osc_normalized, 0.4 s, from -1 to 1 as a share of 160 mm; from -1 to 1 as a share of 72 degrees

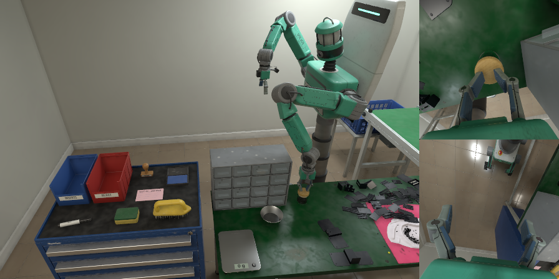R 385 -111 455, 0 0 -100, 0 100 0, 116. L 257 412 93, 0 0 -100, 99 -12 0, 22. Base. Camera 804 1527 1145, -4 -85 -53, -100 7 -4

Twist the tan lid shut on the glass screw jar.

[-0.002, -0.002, 0.000, 0.000, 0.000, 0.000, -1.00, -0.001, -0.001, -0.081, 0.000, 0.000, 0.000, 0.62, 0.000, 0.000, 0.000]
